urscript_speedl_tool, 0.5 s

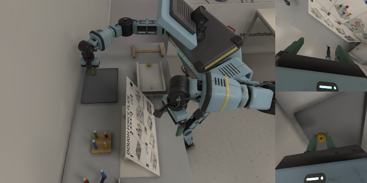R -302 947 935, 1 100 -1, 100 -1 -6, 28. L 134 719 428, 0 100 0, -37 0 93, 110. Base. Camera 1006, -1 77 63, 100 1 0

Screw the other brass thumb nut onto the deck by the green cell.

speedl(in_tool([-0.011, 0.036, -0.106, 0.00, 0.01, -0.71]), a=5) # right
rq_move(254) # right
speedl(in_tool([0.000, 0.000, 0.000, 0.00, 0.00, 0.00]), a=5) # left
rq_move(0) # left
set_base([0.000, 0.000, 0.000])
